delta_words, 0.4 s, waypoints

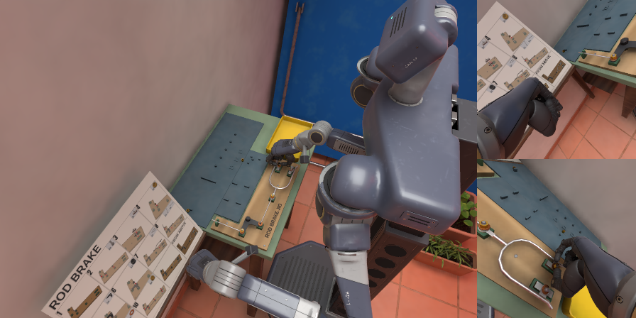R 154 983 800, -3 100 2, -95 -4 30, 4, tips 13 33 106, 23 60 108, 6 44 69, -10 42 62, -21 41 56. L -89 940 360, 0 100 0, 66 -1 -75, 0, tips 21 -44 80, 18 -47 124, 6 -44 74, -10 -40 66, -22 -39 60. Base. Camera 1005, 0 76 65, 100 0 0

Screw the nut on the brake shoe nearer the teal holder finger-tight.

R right 0 close 4t498509499i501490498m500500499r500500500l500500500 L right 0t500500500i500499500m500500500r500500500l500500500 B500500500
